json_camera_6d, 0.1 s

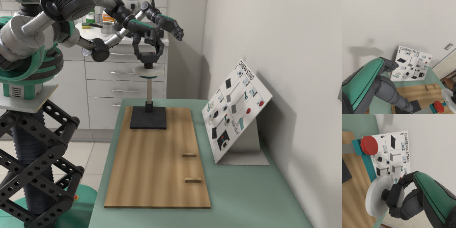R -82 -214 1130, 16 96 -23, 96 -10 27, 53, tips 15 11 124, 24 79 126, 6 79 125, -10 43 56, -22 42 51. L -12 -370 1412, -2 80 -60, -100 -7 -7, 96, tips 15 12 123, 21 -106 124, 4 -106 125, -13 -107 122, -28 -104 102. Base. Camera 622, 5 -90 -44
{"right": {"position": [-0.082, -0.214, 1.130], "rotation": [-0.236, 0.264, 0.935, 0.959, -0.095, 0.268], "gripper": 0.053, "thumb": [0.015, 0.011, 0.124], "index": [0.024, 0.079, 0.126], "middle": [0.006, 0.079, 0.125], "ring": [-0.010, 0.043, 0.056], "little": [-0.022, 0.042, 0.051]}, "left": {"position": [-0.012, -0.370, 1.412], "rotation": [0.096, -0.593, -0.799, -0.995, -0.070, -0.068], "gripper": 0.096, "thumb": [0.015, 0.012, 0.123], "index": [0.021, -0.106, 0.124], "middle": [0.004, -0.106, 0.125], "ring": [-0.013, -0.107, 0.122], "little": [-0.028, -0.104, 0.102]}, "base": [0.000, 0.000, 0.000]}

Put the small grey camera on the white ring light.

{"right": {"position": [-0.082, -0.210, 1.132], "rotation": [-0.241, 0.256, 0.936, 0.957, -0.096, 0.273], "gripper": 0.038, "thumb": [0.016, 0.030, 0.122], "index": [0.023, 0.069, 0.124], "middle": [0.006, 0.071, 0.123], "ring": [-0.010, 0.043, 0.056], "little": [-0.022, 0.042, 0.051]}, "left": {"position": [-0.012, -0.370, 1.412], "rotation": [0.096, -0.593, -0.799, -0.995, -0.070, -0.068], "gripper": 0.096, "thumb": [0.015, 0.012, 0.123], "index": [0.021, -0.106, 0.124], "middle": [0.004, -0.106, 0.125], "ring": [-0.013, -0.107, 0.122], "little": [-0.028, -0.104, 0.102]}, "base": [0.000, 0.000, 0.000]}
